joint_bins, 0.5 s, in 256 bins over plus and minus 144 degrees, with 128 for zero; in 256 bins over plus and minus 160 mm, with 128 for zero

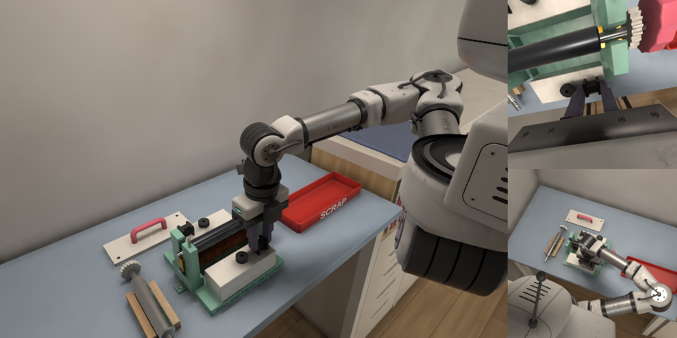R joints 67 101 -90 141 -83 81 74, 548 21 93, 0 1 -100, -1 -100 -1, 28. Torso joints 658. Base. Camera 182 360 555, 65 -57 -50, -66 -75 0

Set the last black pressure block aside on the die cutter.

128 128 128 128 128 128 128 97 128 128 128 128
